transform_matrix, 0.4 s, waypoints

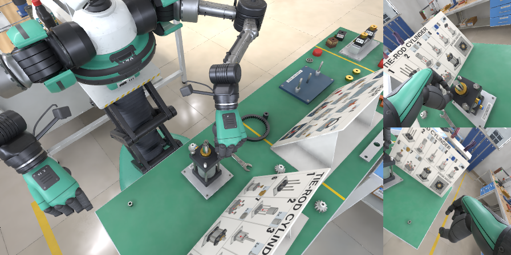R 415 -319 214, -2 0 -100, 100 8 -2, 21, tips 15 21 124, 15 72 125, 6 43 74, -10 40 66, -21 39 59. L 516 28 150, -6 -13 -99, -87 49 -1, 0, tips 16 -37 123, 16 -58 125, 7 -44 68, -10 -40 60, -21 -40 54. Base. Camera 756 -223 733, -49 34 -80, 65 76 -8
right matrix: -0.081 0.997 -0.018 0.415 0.997 0.081 0.000 -0.319 0.001 -0.018 -1.000 0.214; gripper: 0.021; thumb: 0.015 0.021 0.124; index: 0.015 0.072 0.125; middle: 0.006 0.043 0.074; ring: -0.010 0.040 0.066; little: -0.021 0.039 0.059
left matrix: -0.484 -0.873 -0.055 0.516 -0.864 0.487 -0.127 0.028 0.138 -0.014 -0.990 0.150; gripper: 0.000; thumb: 0.016 -0.037 0.123; index: 0.016 -0.058 0.125; middle: 0.007 -0.044 0.068; ring: -0.010 -0.040 0.060; little: -0.021 -0.040 0.054
base: 0.000 0.000 0.000

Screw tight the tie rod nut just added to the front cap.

right matrix: -0.094 0.995 -0.019 0.416 0.996 0.094 0.002 -0.320 0.004 -0.019 -1.000 0.214
left matrix: -0.743 -0.663 -0.093 0.517 -0.656 0.748 -0.099 0.027 0.136 -0.012 -0.991 0.148; thumb: 0.023 -0.083 0.093; index: 0.027 -0.011 0.090; middle: 0.007 -0.044 0.064; ring: -0.010 -0.041 0.057; little: -0.021 -0.041 0.052
base: 0.000 -0.001 -0.001
